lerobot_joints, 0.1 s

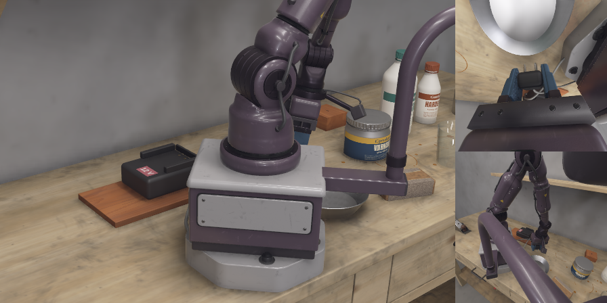R joints 57 32 40 142 -35 26 -77, 213 -56 110, -10 14 -98, -99 -1 10, 36. Camera -1064 -54 659, 91 9 -41, 11 -99 3
{"j1.pos": 57.2, "j2.pos": 31.8, "j3.pos": 40.2, "j4.pos": 142.0, "j5.pos": -35.1, "j6.pos": 25.7, "j7.pos": -76.8, "grip.pos": 38}

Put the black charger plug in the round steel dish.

{"j1.pos": 57.2, "j2.pos": 33.7, "j3.pos": 28.9, "j4.pos": 140.2, "j5.pos": -31.5, "j6.pos": 20.6, "j7.pos": -85.6, "grip.pos": 27}
